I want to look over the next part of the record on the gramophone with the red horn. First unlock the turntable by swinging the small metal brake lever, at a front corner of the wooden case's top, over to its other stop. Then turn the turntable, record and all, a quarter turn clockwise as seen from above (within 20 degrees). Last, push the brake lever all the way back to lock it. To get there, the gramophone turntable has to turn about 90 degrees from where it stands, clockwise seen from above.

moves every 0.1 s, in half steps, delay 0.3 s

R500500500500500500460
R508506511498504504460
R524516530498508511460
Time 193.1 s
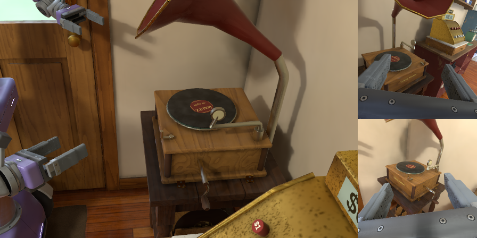C537 R445634402563507577574468442094e365581394 L430627551579507440439503421094e339564571

R537526552499512516500
R546534568497518520460
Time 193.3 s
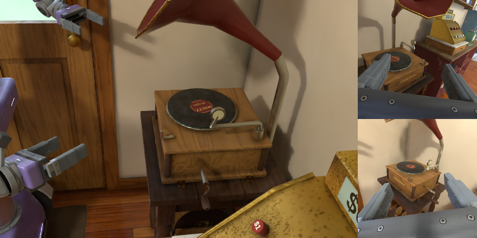C537 R445635403564508576574468441094e365580395 L430627551579507440439503421094e339564571

R549540580495520521460
R549542587496518522460
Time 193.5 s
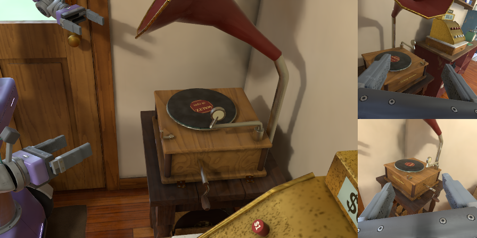C537 R448637406566511574574471439080e366580396 L430627551579507440439503421094e339564571

R546542590496518522460
R543542589496520522470
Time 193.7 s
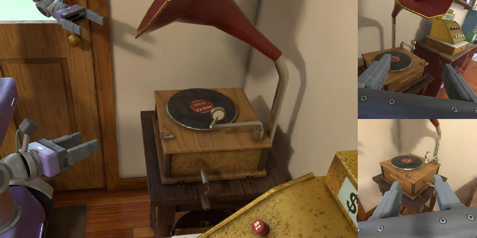C537 R453641415570517569571476434051e366578399 L430627551579507440439503421094e339564571

R539542590496520522500
R537542591496518522500
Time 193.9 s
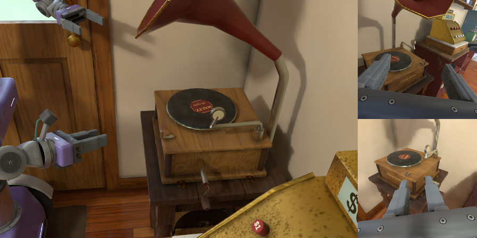C537 R459645425573524564568481430023e368576401 L430627551579507440439503421094e339564571

R537542591495518521500
R537544591493520522500
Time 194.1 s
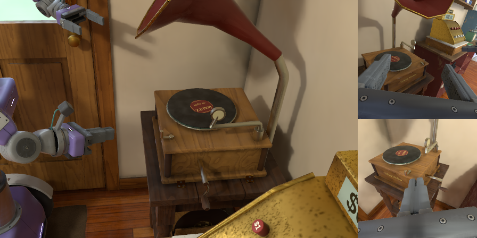C537 R464651437576532557563486424000e372575405 L430627551579507440439503420094e339564571

R536544592495520523500
R536544592496518522500
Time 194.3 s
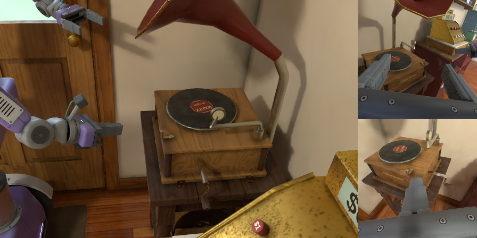C537 R468655445576538553560489421000e374575407 L430627551579507440439503420094e339564571

R534540583496518522500
R534536572496520522500e547496604
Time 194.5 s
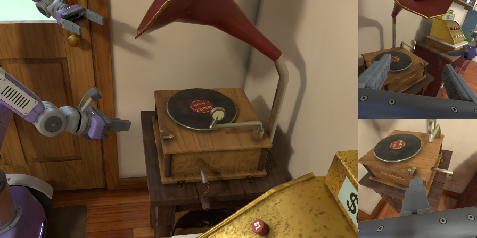C537 R472661458576547545554493416000e382577413 L430627551580507440439503420094e339564571

R526528555497520520500e533490609
R520518539497516517500e516490596
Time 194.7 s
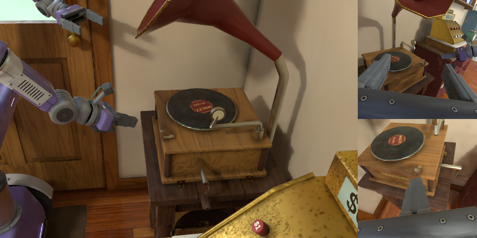C537 R476666467574554540549496413000e389577421 L430627551580507440439503420094e339564571

R514508520498512511500e506494564
Re501496529
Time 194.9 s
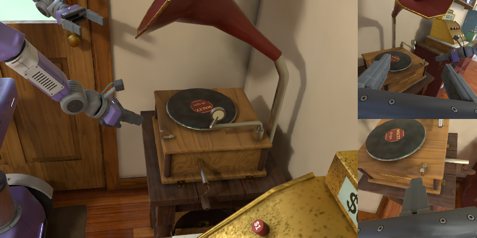C537 R478669473573559535545498411000e391577428 L430627551580507440439503420094e339565571

hold
R500500500
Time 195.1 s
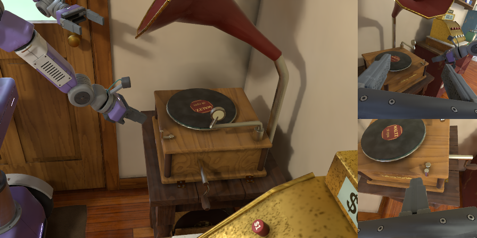C537 R480670476571564531540500408000e393576438 L430627551579507440439503420094e339564571

hold
R508508504
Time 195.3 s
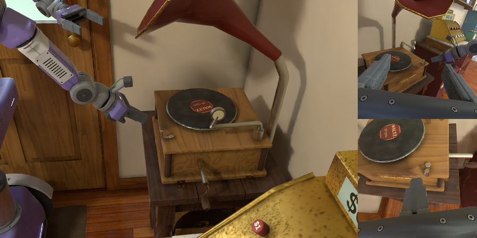C537 R481670476571564529538500408000e394576442 L430627551579507440439503421094e339564571

R520518511e520518518
R533532516e531528530
R543542519e538538537
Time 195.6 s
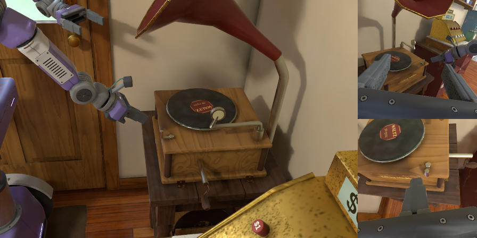C537 R481670476571564529538500408000e394576442 L430627551579507440439503421094e339564571

R544542518e537542535
R540536511e531538530
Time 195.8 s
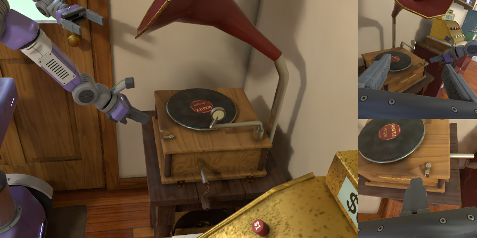C537 R484673478571564529538500408000e398579445 L430627551579507440439503421094e339564571

R530526508e523530523
R522518507e516522516
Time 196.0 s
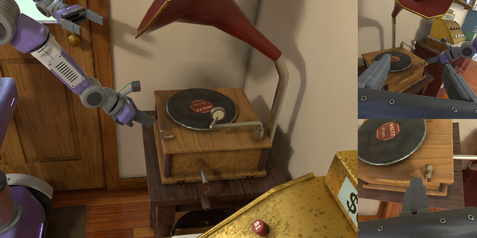C537 R489678480571564529538500408000e402584449 L430627551579507440439503421094e339564571

R515510497e509514506
R511504480e505506494
